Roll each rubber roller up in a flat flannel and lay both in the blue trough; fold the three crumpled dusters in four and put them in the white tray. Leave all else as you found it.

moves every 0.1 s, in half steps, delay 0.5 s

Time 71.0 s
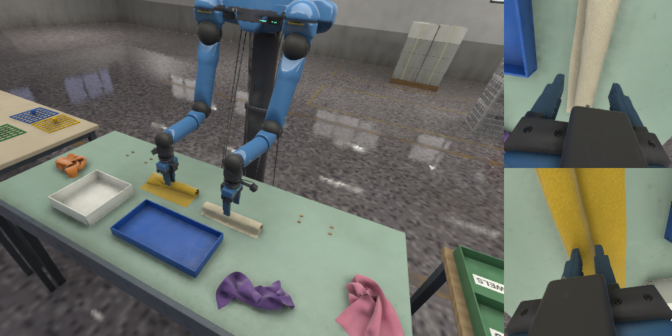C536 R414696480500600500458500409022e442630555 L492688435500600500543500590070e532628504

R494504494
R496504495
hold
hold
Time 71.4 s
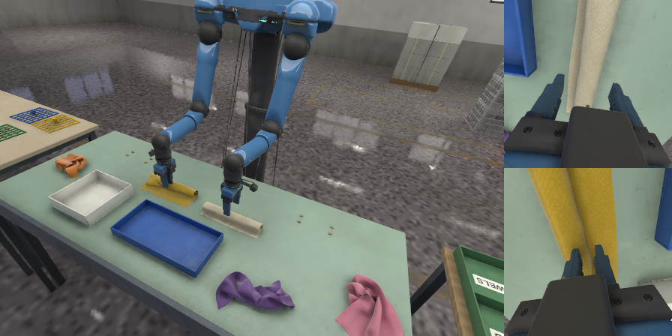C536 R412696476500600500458500409022e440629550 L492688435500600500543500590070e532628504

R498498501
R499494503
R499486503
R502482506
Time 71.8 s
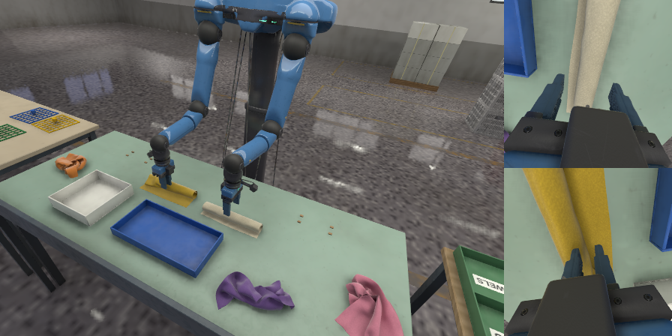C536 R412696474500600500458500409022e439628548 L492688435500600500543500590070e532628504

R507486515
R513492527
R519496540
R521498546
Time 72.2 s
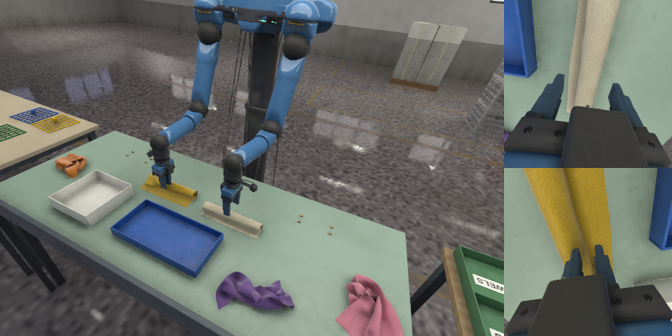C536 R411696474500600500458500409022e439628549 L492689435500600500543500590070e532628504

R519502540
R514504531
R507504516
hold
